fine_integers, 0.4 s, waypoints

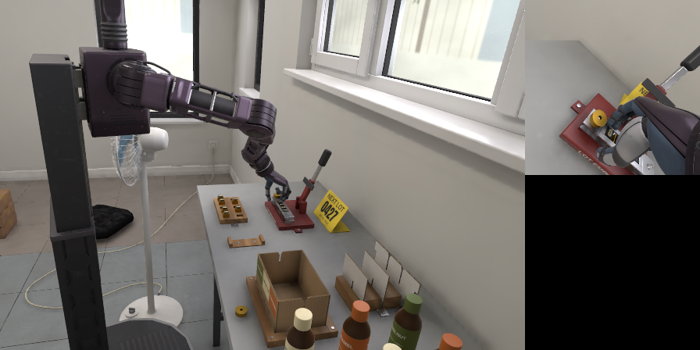R 539 -95 57, 0 0 -100, 97 -24 0, 35, tips 13 15 104, 19 61 106, 5 64 105, -8 34 55, -18 32 50. Base. Camera -94 -1102 612, 46 81 -37, 88 -47 6
53900,-9549,5739,24730,19372,-52,3530,1278,1487,10449,1907,6146,10555,535,6408,10549,-800,3367,5549,-1780,3249,5020,0,0,0

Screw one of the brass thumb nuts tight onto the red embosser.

55842,-7185,5939,23872,20457,-94,3543,1286,1499,10449,1934,6340,10557,531,6390,10544,-806,3394,5460,-1725,3238,4971,18,16,3
